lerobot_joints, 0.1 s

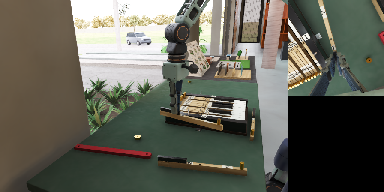R joints 14 46 38 110 -45 39 -116, 479 129 88, 2 0 -100, 21 98 1, 9. Torso joints 445. Base. Camera 243 867 405, 42 -85 -32, -90 -43 -5
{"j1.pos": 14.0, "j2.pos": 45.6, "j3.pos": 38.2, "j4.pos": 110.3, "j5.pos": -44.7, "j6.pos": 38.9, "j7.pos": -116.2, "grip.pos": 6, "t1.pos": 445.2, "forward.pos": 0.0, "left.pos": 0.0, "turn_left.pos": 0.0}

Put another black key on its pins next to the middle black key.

{"j1.pos": 16.3, "j2.pos": 38.5, "j3.pos": 37.5, "j4.pos": 114.1, "j5.pos": -36.6, "j6.pos": 39.0, "j7.pos": -103.5, "grip.pos": 0, "t1.pos": 445.0, "forward.pos": 0.0, "left.pos": -0.2, "turn_left.pos": 0.0}
